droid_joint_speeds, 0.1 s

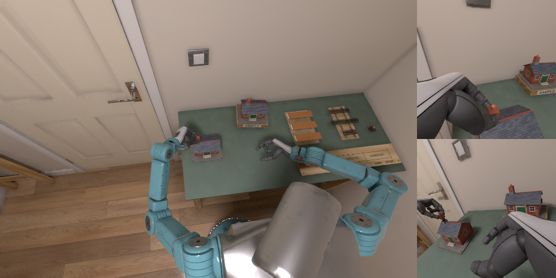R joints 55 61 -64 127 57 -29 81, 445 -82 124, -13 83 -54, 99 11 -6, 23, tips 15 20 124, 15 73 126, 7 43 74. L joints 36 31 -6 107 59 -77 37, 556 203 132, 0 -67 -74, -100 -1 1, 5, tips 15 -33 124, 16 -60 125, 7 -45 63. Torso joints 262. Base. Camera 130 224 1026, 42 -8 -90, -14 -99 2

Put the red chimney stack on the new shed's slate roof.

[0.00, 0.00, 0.00, 0.00, -0.01, 0.00, 0.01, 0.76, 0.000, 0.000, 0.000, 0.000, 0.000, 0.000, 0.000, 0.000, 0.000, -0.04, 0.00, 0.01, 0.00, 0.00, 0.03, -0.02, 1.00, 0.000, 0.000, 0.000, 0.000, 0.000, 0.000, 0.000, 0.000, 0.000, 0.000, 0.000, 0.000, 0.00]
